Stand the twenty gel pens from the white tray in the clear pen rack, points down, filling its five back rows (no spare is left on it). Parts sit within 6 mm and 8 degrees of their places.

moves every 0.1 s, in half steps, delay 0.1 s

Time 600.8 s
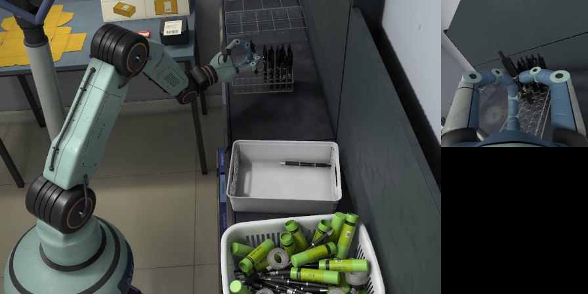C544 R507715571586493551533583455007t500489630i514509633m492501629e430653489

hold
R504500502i491493493m506502497
R510502505
R519508508
R527512515502500500500
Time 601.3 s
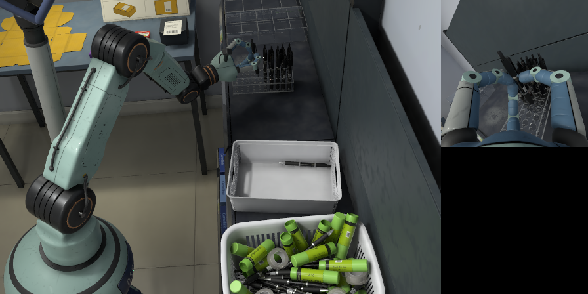C544 R509715572586493551533583455007t500489630i514508633m493501629e431654489

R527516515
R521520512
R513524507
R506528503
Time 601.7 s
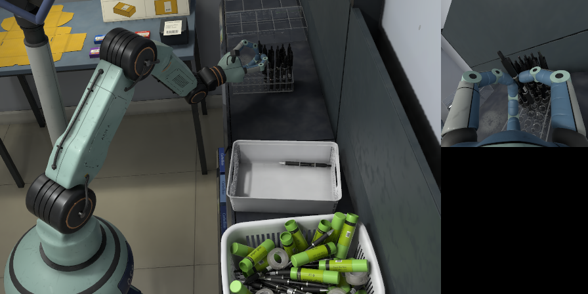C544 R514719575586493551533583456007t500489630i514508633m493501629e434659492

R504526500500500502500
R504522502497500506500
R504518502495500508500
R504516502495500508500
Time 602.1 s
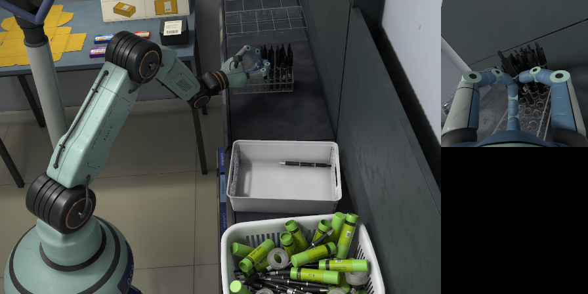C544 R515724575586496551531584455007t500489630i514508633m493501629e435661494

R504514502495500508500
R504510502i491492493m507503497
hold
R500502500
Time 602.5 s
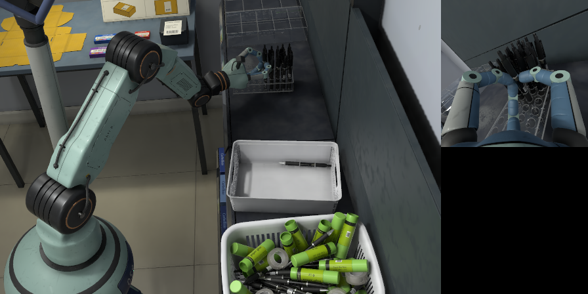C544 R516727576586500551528584453007t500489630i514508633m493501629e435661494

hold
hold
R500500500t500501500i495496497m503501499
R500498500t500500499i499500500m501500500
R500496500t500498500i502501500m498501500
